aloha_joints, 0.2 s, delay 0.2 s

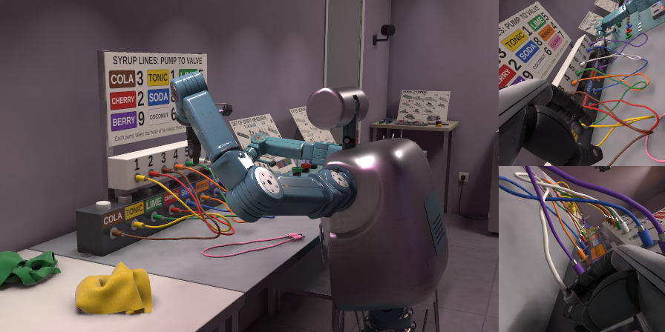R joints 101 44 -78 47 141 -80 -98, 667 -275 60, 27 38 -89, -6 92 38, 9, tips 19 34 124, 24 58 126, 9 58 126. L joints 147 81 -81 95 130 -94 -21, 422 370 288, 9 -17 -98, -58 79 -19, 27, tips 15 -25 125, 24 -69 126, 6 -65 124. Torso joints 151. Base. Camera -335 1575 520, 44 -88 -18, -89 -45 0
[2.558, 1.409, -1.418, 1.654, 2.260, -1.648, -0.361, 0.28, 0.015, -0.025, 0.125, 0.024, -0.069, 0.126, 0.006, -0.065, 0.124, 1.771, 0.764, -1.359, 0.815, 2.466, -1.394, -1.709, 0.10, 0.019, 0.034, 0.124, 0.024, 0.058, 0.126, 0.009, 0.058, 0.126, 0.151, 0.000, 0.000, 0.000]

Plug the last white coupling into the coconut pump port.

[2.557, 1.406, -1.419, 1.652, 2.259, -1.647, -0.362, 0.69, 0.015, 0.010, 0.124, 0.016, -0.104, 0.125, 0.006, -0.044, 0.076, 1.771, 0.753, -1.359, 0.786, 2.463, -1.397, -1.720, 0.00, 0.019, 0.062, 0.112, 0.020, 0.041, 0.119, 0.006, 0.043, 0.118, 0.151, 0.000, 0.000, 0.000]
